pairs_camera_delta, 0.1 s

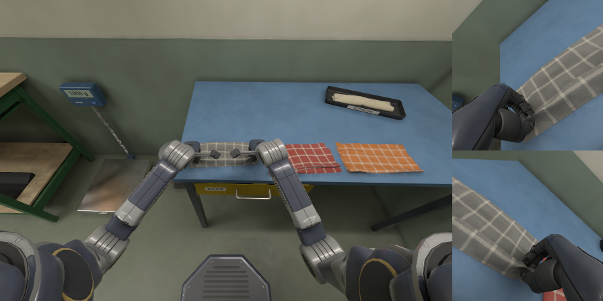R 111 35 716, -1 58 81, -2 -81 58, 0, tips 16 43 122, 21 57 125, 4 55 125, -13 54 121, -27 55 109. L -121 42 711, 0 58 81, 2 81 -58, 0, tips 16 -43 122, 21 -57 126, 4 -55 124, -13 -52 122, -27 -54 109. Base. Head 0 52. Camera 1463, 0 -61 -79

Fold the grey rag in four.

R: position x=+0 y=+0 z=+1 rotation rx=-0.1 ry=+0.0 rz=+0.0 grip=+13 thumb thumb_x=-1 thumb_y=-11 thumb_z=+2 index index_x=+0 index_y=+4 index_z=+0 middle middle_x=+0 middle_y=+6 middle_z=+1 ring ring_x=+0 ring_y=+8 ring_z=+0 little little_x=+0 little_y=+6 little_z=+0 | L: position x=+0 y=+0 z=+2 rotation rx=+0.4 ry=+0.0 rz=+0.0 grip=+13 thumb thumb_x=-1 thumb_y=+11 thumb_z=+2 index index_x=+0 index_y=-4 index_z=+0 middle middle_x=+0 middle_y=-5 middle_z=+1 ring ring_x=+0 ring_y=-8 ring_z=+0 little little_x=+0 little_y=-8 little_z=+0 | base forward=+0 left=+0 turn_left=+0.0
